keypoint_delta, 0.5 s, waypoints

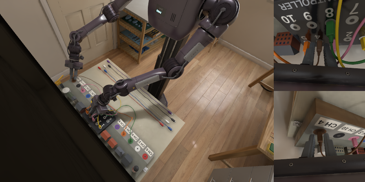R -394 794 606, -13 78 -61, 98 -1 -22, 19. L -199 767 311, -54 79 -30, 48 0 -88, 19. Base. Camera 1661, 8 84 54, 99 -10 0

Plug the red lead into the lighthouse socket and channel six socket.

R549410524457495524455516527 L565441530506474460513496459 B500500500
